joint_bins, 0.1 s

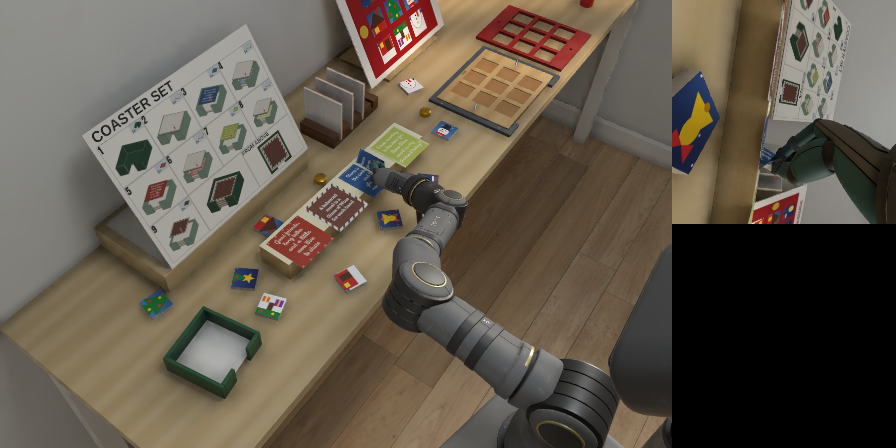R joints -17 80 -66 88 -11 -61 16, 667 -230 75, 69 -52 -51, 72 60 36, 0, tips 12 35 104, 18 41 105, 2 44 104. Torso joints 507. Base. Camera -32 515 1094, 49 -43 -76, -66 -75 0

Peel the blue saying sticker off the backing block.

127 125 126 129 125 129 130 0 128 128 128 128 128 128 128 128 128 128 128 128 128
